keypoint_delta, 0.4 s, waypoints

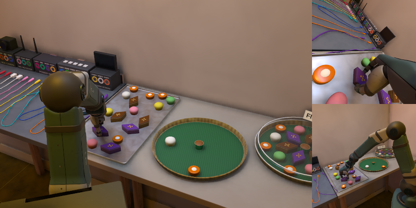R -243 823 1112, 4 100 0, -6 0 100, 21, tips 15 21 124, 15 71 126, 7 43 71. Base. Camera 849, -2 54 84, 100 3 0

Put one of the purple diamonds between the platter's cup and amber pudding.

R499490500501500515503500485t501506499i501495499m500500498 B500500500
